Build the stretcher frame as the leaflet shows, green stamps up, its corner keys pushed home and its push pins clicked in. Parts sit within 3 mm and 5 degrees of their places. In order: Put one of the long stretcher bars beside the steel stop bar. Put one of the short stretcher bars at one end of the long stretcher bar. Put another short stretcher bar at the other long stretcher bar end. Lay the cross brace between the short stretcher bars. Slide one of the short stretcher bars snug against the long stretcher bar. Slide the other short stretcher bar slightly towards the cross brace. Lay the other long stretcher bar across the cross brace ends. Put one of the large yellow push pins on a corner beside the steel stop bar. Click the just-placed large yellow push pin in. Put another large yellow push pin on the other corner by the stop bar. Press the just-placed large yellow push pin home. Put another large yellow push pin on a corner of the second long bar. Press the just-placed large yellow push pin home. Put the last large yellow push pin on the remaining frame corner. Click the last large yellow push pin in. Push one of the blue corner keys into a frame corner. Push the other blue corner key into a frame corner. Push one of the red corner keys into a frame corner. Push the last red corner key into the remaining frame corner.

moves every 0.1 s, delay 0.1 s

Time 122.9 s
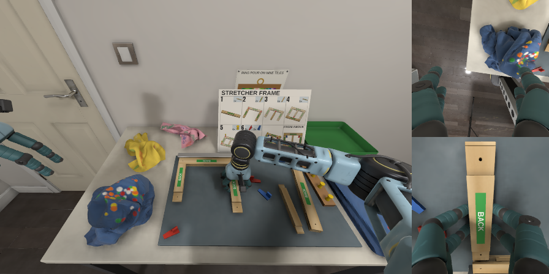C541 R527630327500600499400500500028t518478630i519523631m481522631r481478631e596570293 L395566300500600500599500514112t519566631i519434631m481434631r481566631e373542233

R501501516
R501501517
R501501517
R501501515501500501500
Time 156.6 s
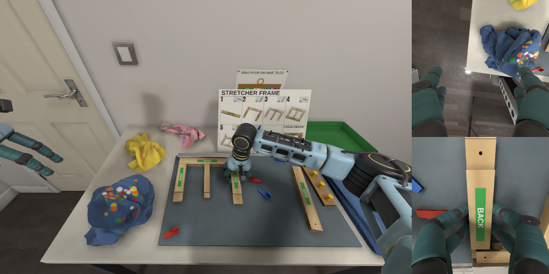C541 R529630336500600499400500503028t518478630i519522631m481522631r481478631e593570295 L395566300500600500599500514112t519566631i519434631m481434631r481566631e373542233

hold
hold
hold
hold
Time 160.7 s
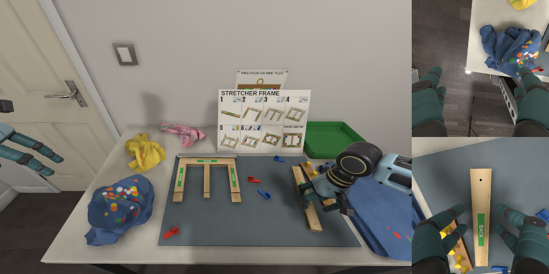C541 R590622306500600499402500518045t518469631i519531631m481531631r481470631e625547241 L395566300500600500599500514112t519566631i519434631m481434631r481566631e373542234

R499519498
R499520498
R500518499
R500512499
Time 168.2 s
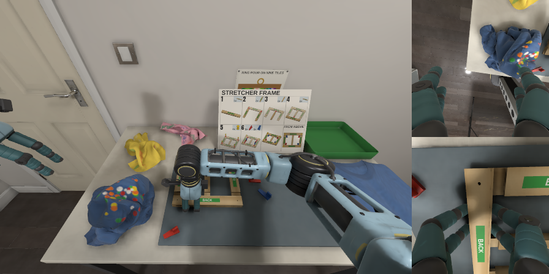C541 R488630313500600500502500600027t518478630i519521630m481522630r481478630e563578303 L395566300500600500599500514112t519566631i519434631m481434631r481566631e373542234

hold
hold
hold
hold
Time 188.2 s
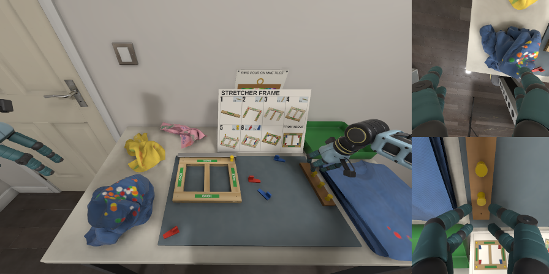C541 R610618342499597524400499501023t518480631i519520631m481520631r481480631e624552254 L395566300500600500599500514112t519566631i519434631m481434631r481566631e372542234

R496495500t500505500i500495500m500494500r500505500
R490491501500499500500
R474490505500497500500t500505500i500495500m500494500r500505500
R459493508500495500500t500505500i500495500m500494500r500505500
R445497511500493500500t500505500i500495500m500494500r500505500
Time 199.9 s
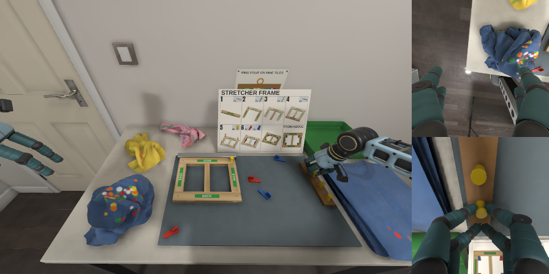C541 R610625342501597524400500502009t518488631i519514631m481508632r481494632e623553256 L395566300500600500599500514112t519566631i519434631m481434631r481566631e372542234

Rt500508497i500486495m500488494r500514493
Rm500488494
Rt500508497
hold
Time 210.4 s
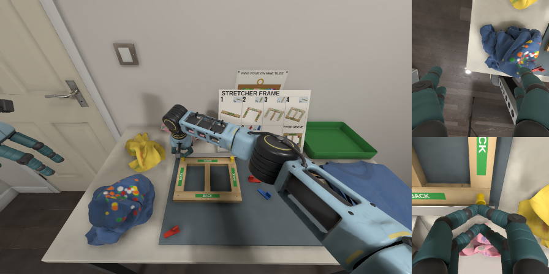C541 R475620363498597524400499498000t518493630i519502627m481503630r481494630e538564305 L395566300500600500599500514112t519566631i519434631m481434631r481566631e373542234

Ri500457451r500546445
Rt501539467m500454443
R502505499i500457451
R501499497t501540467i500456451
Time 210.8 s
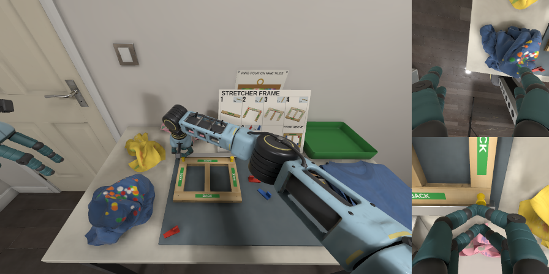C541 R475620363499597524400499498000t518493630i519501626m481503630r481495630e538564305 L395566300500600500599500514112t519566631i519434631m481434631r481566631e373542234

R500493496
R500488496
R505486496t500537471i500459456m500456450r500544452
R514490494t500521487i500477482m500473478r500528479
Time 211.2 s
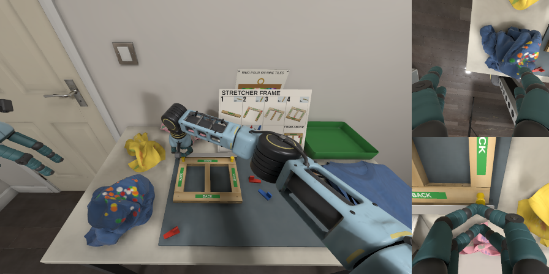C541 R475618361499597524400499498000t519492630i519500628m481503630r481495630e539563304 L395566300500600500599500514112t519566631i519434631m481434631r481566631e373542233

R529495492t500497499i500507500m500504498r500498498
R544499490t500488501i500519503m500517501r500486501e549503507
R556500488e561504504
R563500485499501500500e566504499
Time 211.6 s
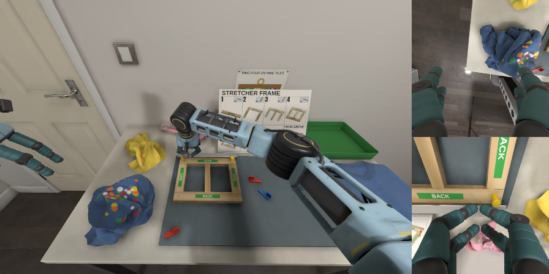C541 R484616359499597525400499498009t519486631i519511629m481512630r481488630e549564307 L395566300500600500599500514112t519566631i519434631m481434631r481566631e373542233

R567500483e567502494
R568500483
R568500483
R568500484
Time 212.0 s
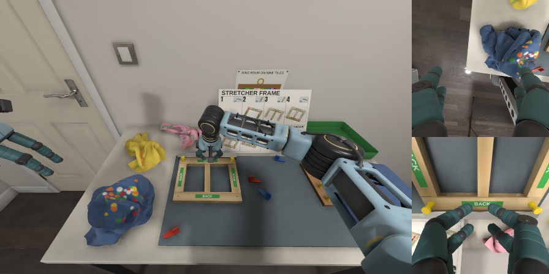C541 R505616354498597525400499498022t519481631i519519631m481520631r481481631e572564305 L395566300500600500599500514112t519566631i519434631m481434631r481566631e373542233

R568500484
R568500484
R568500484
R568500484499501499500
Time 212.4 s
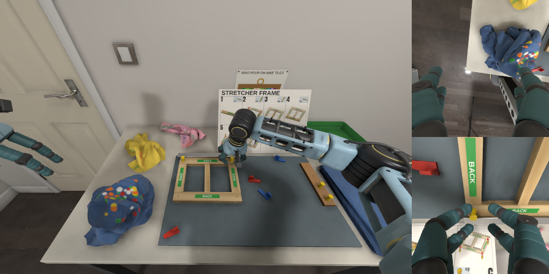C541 R527616349498597525400499498022t519480631i519519631m481520631r481481631e592564297 L395566300500600500599500514112t519566631i519434631m481434631r481566631e373542233

R568500484
R568500483
R568500484
R568500484
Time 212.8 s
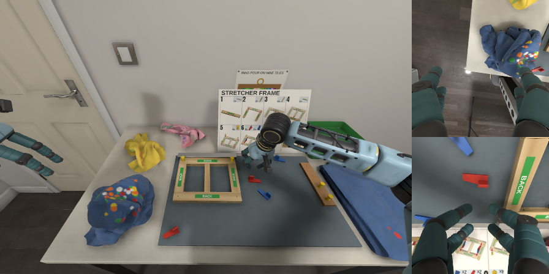C541 R550616344499597525400499499022t519480631i519519631m481520631r481481631e608562284 L395566300500600500599500514112t519566631i519434631m481434631r481566631e373542233

R567499484
R567500484500501499500
R567499484
R567499484
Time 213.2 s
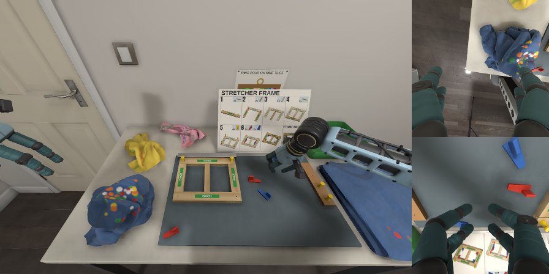C541 R572616339499597524400499500022t519480631i519519631m481520631r481481631e619557267 L395566300500600500599500514112t519566631i519434631m481434631r481566631e373542233

R567499484
R567500484
R564500484
R559500485e504491470
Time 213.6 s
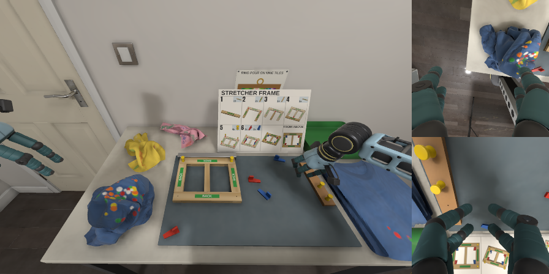C541 R594616334499597524400499500022t519480631i519519631m481520631r481481631e624551252 L395566300500600500599500514112t519566631i519434631m481434631r481566631e372542234

R547502488
R532505492
R518506495
hold
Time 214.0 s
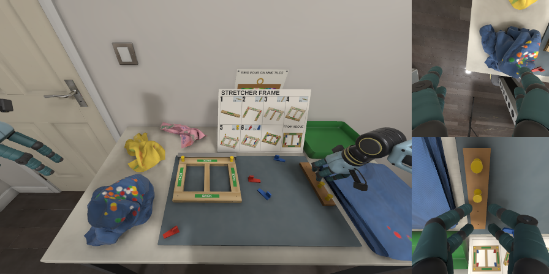C541 R609617330499597524400499500022t519480631i519519631m481520631r481481631e625548244 L395565300500600500599500514112t519566631i519434631m481434631r481566631e372542234

hold
hold
R500500499
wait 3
R499500499
R498500499
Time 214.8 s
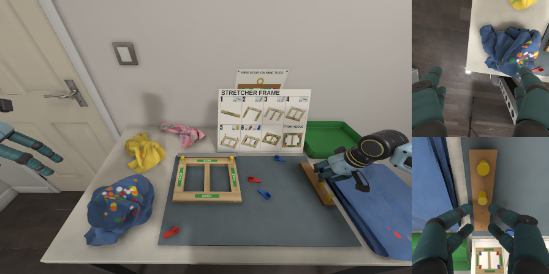C541 R611618330500597524400500500022t519480631i519519631m481520631r481481631e625548243 L395566300500600500599500514112t519566631i519434631m481434631r481566631e372542234

hold
hold
R499499500
hold
hold
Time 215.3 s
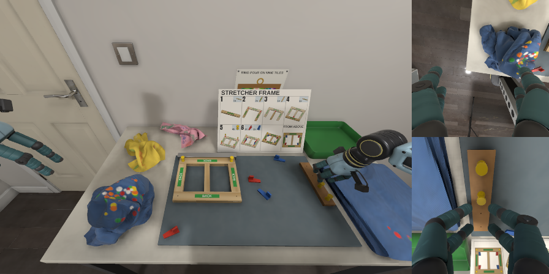C541 R610618330500597524400500500022t519480631i519519631m481520631r481481631e625548243 L395566300500600500599500514112t519566631i519434631m481434631r481566631e372542234

R499508498500501500500
R498516498
R498520498
R499518499
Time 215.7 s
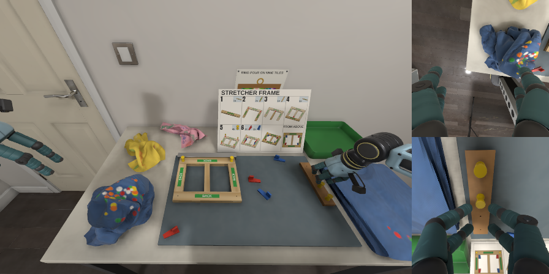C541 R610621330500597524400500501022t519480631i519519631m481520631r481481631e625548244 L395566300500600500599500514112t519566631i519434631m481434631r481566631e372542234

R499513498
hold
hold
Rt500506500i500496500m500495500r500504500
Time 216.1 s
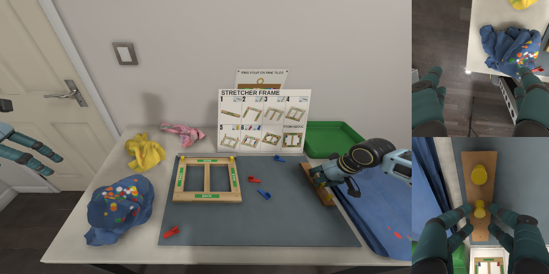C541 R609625329500597524400500501022t519480631i519519631m481520631r481481631e625549245 L395565300500600500599500514112t519566631i519434631m481434631r481566631e372542234

R500499499
Rt500506500i500496500m500495500r500504500
Rt500506500i500496500m500495500r500504500
Rt500506500i500496500m500495500r500504500
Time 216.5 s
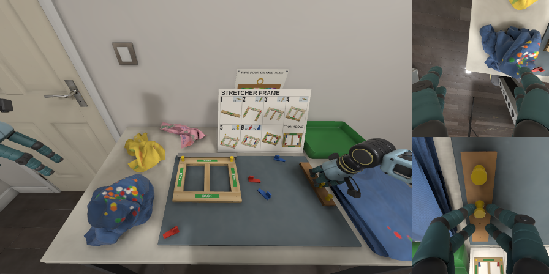C541 R609625329500597524400500501012t519487631i519516631m481515631r481484631e625549245 L395566300500600500599500514112t519566631i519434631m481434631r481566631e372542234

Rt500506499i500496500m500495500r500504500
Rt500501499i500501500m500495500r500504500
Rm500495500r500504500
Rm500495500r500504500
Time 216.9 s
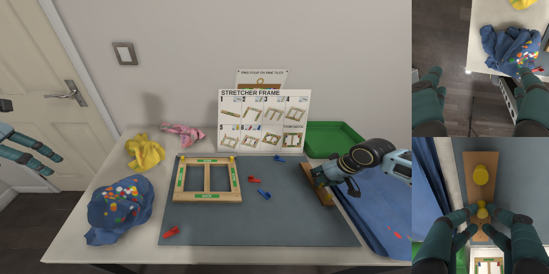C541 R609625329500597524400500501008t519490631i519515631m481510631r481489631e625549245 L395566300500600500599500514112t519566631i519434631m481434631r481566631e372542234

Rm500495500r500504500
Rr500504500
Ri500499500m500499500r500501500
Rt500503499i500494498m500494497r500505498
Rt500506497i500489496m500489494r500510495
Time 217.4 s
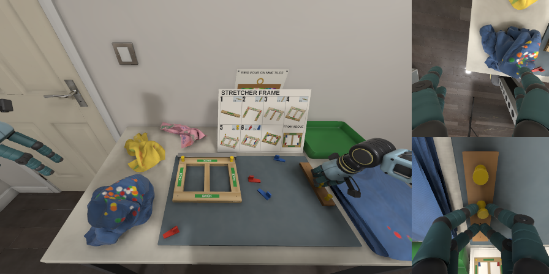C541 R609625329500597524400500501009t519490631i519515631m481506632r481492631e625549245 L395566300500600500599500514112t519566631i519434631m481434631r481566631e372542234

Rt500508497i500487495m500487493r500512494
Rt500508497i500489496
hold
hold
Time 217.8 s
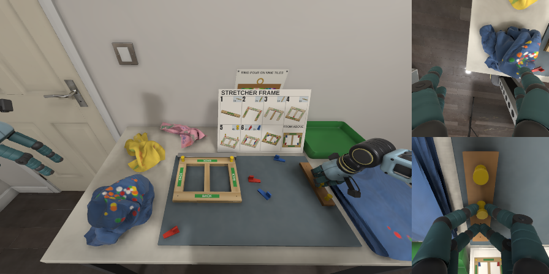C541 R609625329500597524400500501005t519491630i519513630m481504630r481493631e625549245 L395566300500600500599500514112t519566631i519434631m481434631r481566631e372542234

R500493500
R500485500
R500473500
R499464499
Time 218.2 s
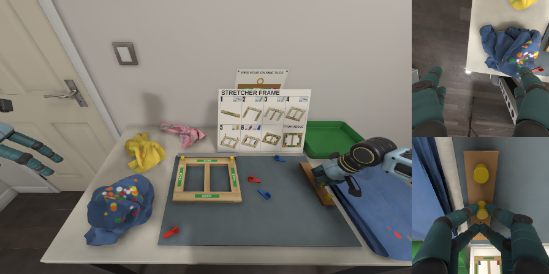C541 R609623330500597524400500501005t519492630i519513630m481504630r481493631e625548244 L395566300500600500599500514112t519566631i519434631m481434631r481566631e372542234

R497457498
R492456498
R477460496500498500500
R461467494500497500500
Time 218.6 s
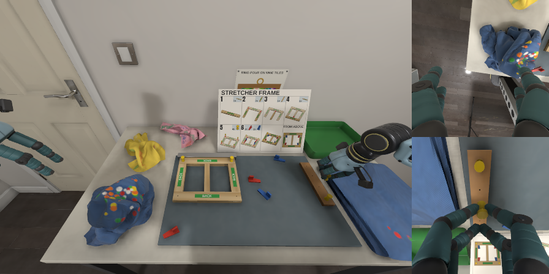C541 R608610330500597524400500501005t519492630i519513630m481504630r481493631e625547242 L395565300500600500599500514112t519566631i519434631m481434631r481566631e372542234

R447476492500496500500
R439484491500496500500
R435490491499496500500
R433494491499496500500
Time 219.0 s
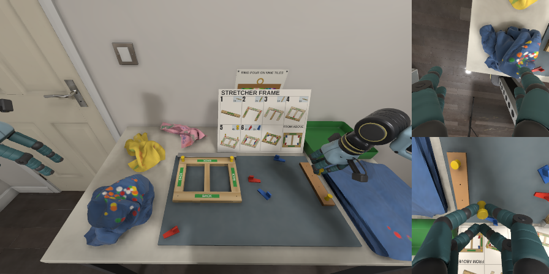C541 R593601328500597525400500497005t519492630i519513630m481504630r481493631e625547244 L395566300500600500599500514112t519566631i519434631m481434631r481566631e373542234

R433496490500495501500
R433498490500495501500
R433499490500495501500e488513546
R432500490500495501500e484513550
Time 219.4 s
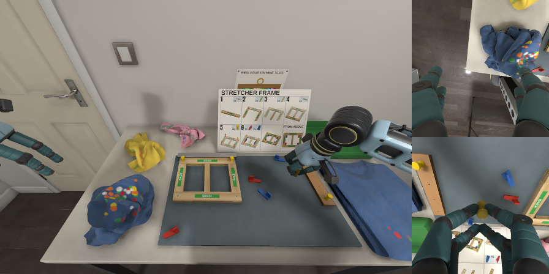C541 R571600325499597524400501492005t519492630i519513630m481504630r481493631e624551255 L395566300500600500599500514112t519566631i519434631m481434631r481566631e373542234

R432501490500495501500e478511553
R433503490500495501500e472512554
R434506491500496500500
R436510491500496501500
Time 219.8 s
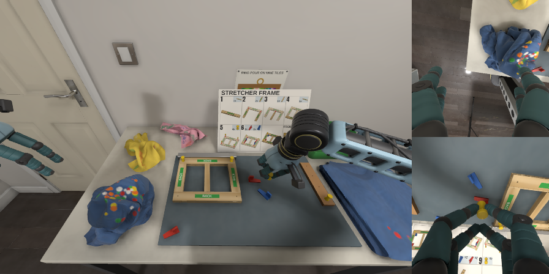C541 R548600322497597524401500487005t519492630i519513630m481504630r481493631e617555273 L395566300500600500599500514112t519566631i519434631m481434631r481566631e373542234

R446517492500496501500
R458523493
R475532495
R489538497
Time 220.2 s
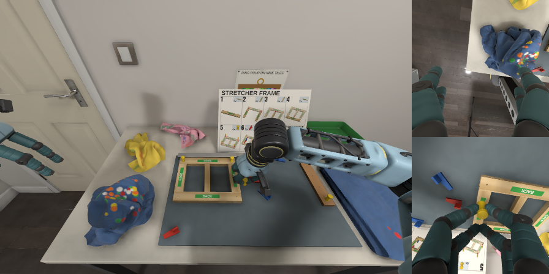C541 R529605320496597524401500483005t519492630i519513630m481504630r481493631e605561288 L395566300500600500599500514112t519566631i519434631m481434631r481566631e373542233

R498536498
R501529498
R501518498
hold
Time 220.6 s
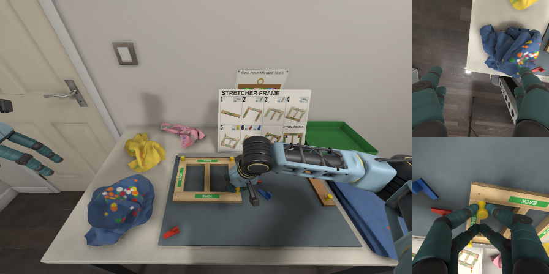C541 R526617319496597524402500482005t519492630i519513630m481504630r481493631e603566289 L395566300500600500599500514112t519566631i519434631m481434631r481566631e373542233

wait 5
R501499500
hold
hold
R501500499
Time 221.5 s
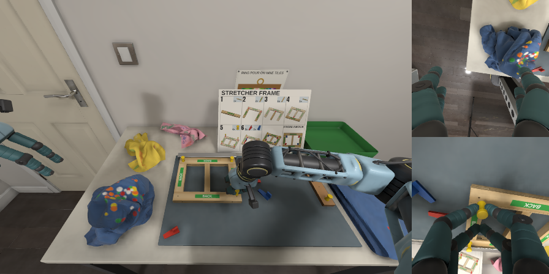C541 R526619319496597524402500482005t519492630i519513630m481504630r481493631e603566288 L395566300500600500599500514112t519566631i519434631m481434631r481566631e373542233

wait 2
R503503499501500501500
R505507499501499502500
R505508499
R503507500500500502500
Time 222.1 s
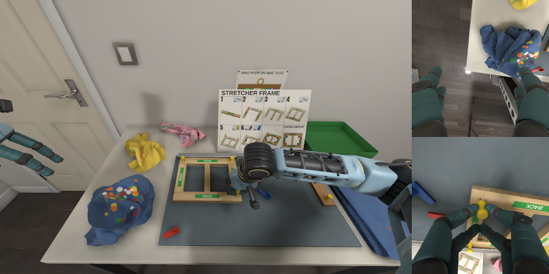C541 R527621319494597524402499482005t519492630i519513630m481504630r481493631e604567287 L395566300500600500599500514112t519566631i519434631m481434631r481566631e373542233

R501506500500500501500
R501506500
R501504499
hold
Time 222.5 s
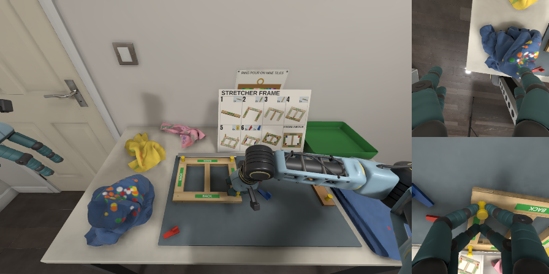C541 R528623319493597524402498482005t519492630i519513630m481504630r481493631e605567286 L395566300500600500599500514112t519566631i519434631m481434631r481566631e373542233

hold
hold
R501503499t500512494i500481491m500480489r500519489
R501504499t500519489i500470483m500471480r500529481
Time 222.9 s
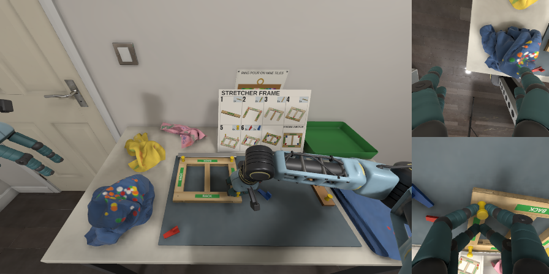C541 R528623319493597524402498482005t519492630i519513630m481504630r481493630e605567286 L395566300500600500599500514112t519566631i519434631m481434631r481566631e373542234

R501506500t500520488i500469481m500470478r500530479
R501506500t500515493i500476488m500477485r500524486
Rt500504498i500491497m500492496r500508496
R501502499t500498501i500501500m500501500r500499500
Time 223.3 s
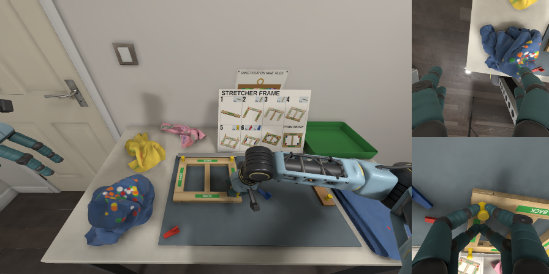C541 R528624319493597524402498482003t519493629i519513630m481504630r481494630e605568286 L395566300500600500599500514112t519566631i519434631m481434631r481566631e373542234

Rt500496501i500503500m500503500r500497500
R501501499t500495501i500505500m500505500r500495500
R500500499t500491501i500508500m500511500r500492500
R500498499t500490500i500509500r500492500
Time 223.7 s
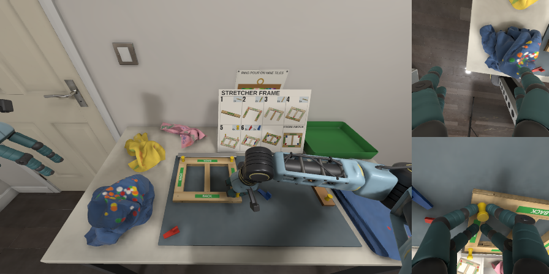C541 R528624319493597524402498482012t519488630i519517630m481508631r481489631e605568286 L395566300500600500599500514112t519566631i519434631m481434631r481566631e373542234

R500493499t500495500i500503500m500508500
R501488499i500497500
R500482499
R500478499t500503501m500496501r500504501
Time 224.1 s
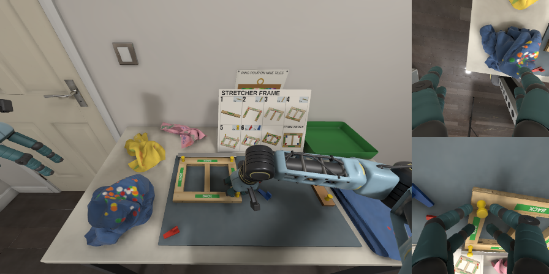C541 R528622319493597524402498482023t519481630i519521631m481517631r481483631e605567286 L395566300500600500599500514112t519566631i519434631m481434631r481566631e373542233

R499481499t500503501i500496501
R500488499t500504500r500504500
Rt500505500i500496501m500494500r500506500
Rt500505500i500495500m500494500r500506500
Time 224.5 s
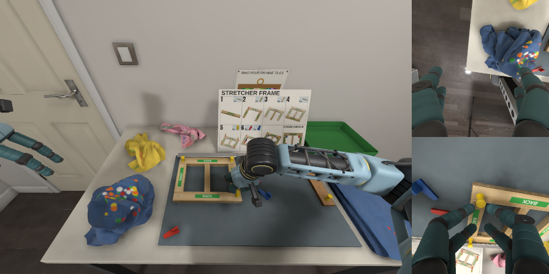C541 R527616319493597524402498482015t519485631i519516631m481513632r481487631e605565287 L395566300500600500599500514112t519566631i519434631m481434631r481566631e373542233

Rt500505500i500494500m500494500r500505500
Rt500505500i500494500m500494500r500505500
Rt500505500i500494500r500505500
Rt500505500i500494500
